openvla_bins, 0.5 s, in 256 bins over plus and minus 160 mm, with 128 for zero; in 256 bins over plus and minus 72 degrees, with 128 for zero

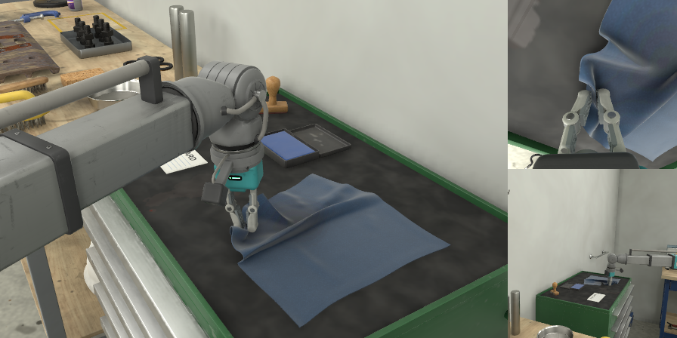R -13 75 758, 8 88 47, 97 4 -24, 9. Camera 448, -1 -87 -49

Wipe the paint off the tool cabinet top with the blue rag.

121 107 120 117 151 89 0
